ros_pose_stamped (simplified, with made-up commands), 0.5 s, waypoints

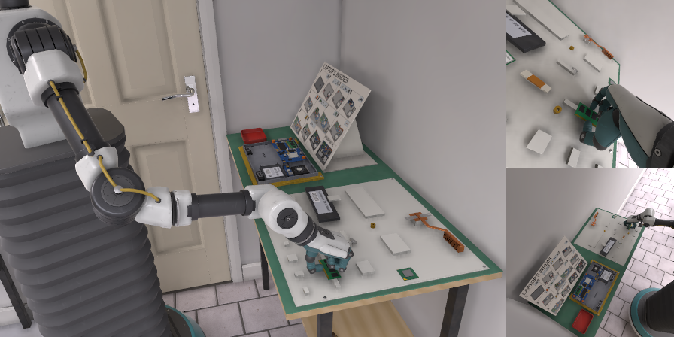R 433 -572 3, 3 -1 -100, 94 -34 3, 14, tips 17 26 106, 18 67 108, 7 44 67, -9 41 60, -21 40 54. Base. Camera -39 -1117 642, 42 78 -46, 86 -51 -7
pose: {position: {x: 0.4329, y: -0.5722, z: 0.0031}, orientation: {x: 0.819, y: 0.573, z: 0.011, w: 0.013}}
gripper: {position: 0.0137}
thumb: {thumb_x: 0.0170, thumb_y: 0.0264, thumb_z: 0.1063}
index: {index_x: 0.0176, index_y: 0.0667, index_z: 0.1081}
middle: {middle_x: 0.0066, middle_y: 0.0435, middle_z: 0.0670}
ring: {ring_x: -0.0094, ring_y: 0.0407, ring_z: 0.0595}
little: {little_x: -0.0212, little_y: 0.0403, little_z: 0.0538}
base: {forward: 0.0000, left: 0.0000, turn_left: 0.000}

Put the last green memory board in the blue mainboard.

pose: {position: {x: 0.4493, y: -0.5412, z: 0.0454}, orientation: {x: 0.826, y: 0.563, z: 0.012, w: 0.012}}
gripper: {position: 0.0000}
thumb: {thumb_x: 0.0168, thumb_y: 0.0281, thumb_z: 0.1053}
index: {index_x: 0.0178, index_y: 0.0628, index_z: 0.1067}
middle: {middle_x: 0.0066, middle_y: 0.0435, middle_z: 0.0674}
ring: {ring_x: -0.0095, ring_y: 0.0409, ring_z: 0.0593}
little: {little_x: -0.0208, little_y: 0.0403, little_z: 0.0537}
